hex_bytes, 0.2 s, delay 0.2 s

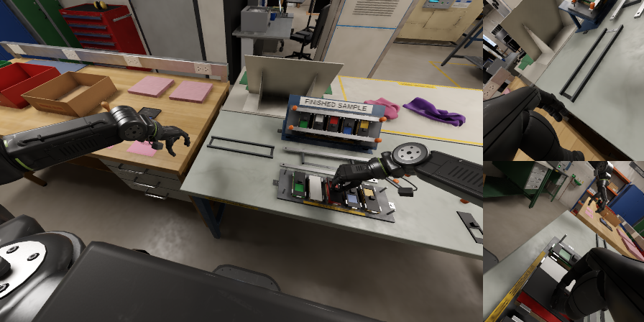R 322 492 264, -12 99 -6, -96 -10 25, 3, tips 13 28 104, 13 49 105, 6 38 53, -9 35 47, -18 35 43. L -226 445 406, 0 100 0, -55 0 -84, 50, tips 12 -8 104, 20 -70 105, 6 -71 106, -8 -34 55, -18 -33 50. Base. Camera 1426, 0 79 62, 100 0 0

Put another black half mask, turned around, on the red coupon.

7DC7F9810800800800FFF800800800800800800800800800800800800800800800800800800800800800602800800800800800800800800800800800800800800800800800800
